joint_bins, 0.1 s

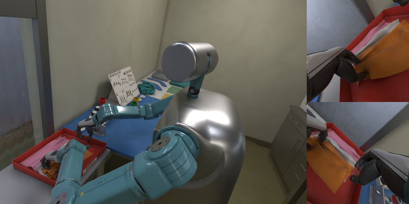R joints 48 22 -58 99 15 -83 58, 528 -89 93, 5 0 -100, 100 0 5, 30, tips 15 25 124, 21 69 125, 4 69 125. L joints 50 22 -70 86 10 -65 67, 554 94 22, 12 0 -99, -99 0 -12, 41, tips 15 -27 124, 21 -83 126, 4 -83 127. Torso joints 383. Base. Camera 38 579 724, 21 -89 -41, -94 -30 17

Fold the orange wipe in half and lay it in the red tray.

128 128 128 128 128 128 128 79 128 128 128 128 128 128 128 128 128 128 128 128 128 128 128 128 143 128 128 128 128 128 128 128 124 128 128 128 128 128
